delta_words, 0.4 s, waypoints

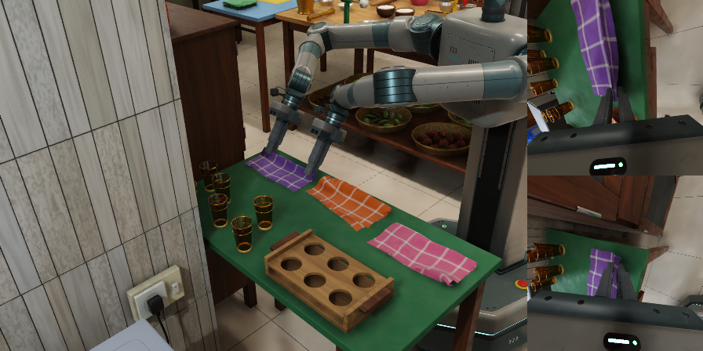R -34 878 1590, -44 81 -38, 62 58 53, 12. L 92 878 1435, -45 81 -37, 62 58 53, 12. Base. Camera 1648, -3 52 85, 100 7 0

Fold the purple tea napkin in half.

R right 2 away 2 tipaway 1 tipright 1 open 14 L right 4 away 3 tipaway 1 tipright 1 open 14 B500500500
